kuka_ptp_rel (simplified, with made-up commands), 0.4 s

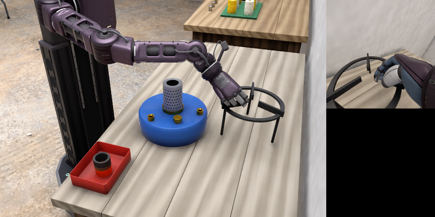R joints 81 6 -80 47 47 -48 93, 736 39 928, 28 53 -80, 88 -47 0, 0, tips 12 32 104, 20 44 105, 5 44 105, -8 34 52, -17 33 47. Torso joints 605. Base. Camera 1173 -723 1474, -59 58 -55, 72 70 -3

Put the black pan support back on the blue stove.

PTP_REL {A1 6.05, A2 10.27, A3 0.42, A4 17.04, A5 6.39, A6 -7.12, A7 -0.59}
SET_ring({ring_x 0.1, ring_y -0.1, ring_z -1.5})
SET_little({little_x -0.6, little_y 0.1, little_z -2.3})
SET_torso({t1 0.9})
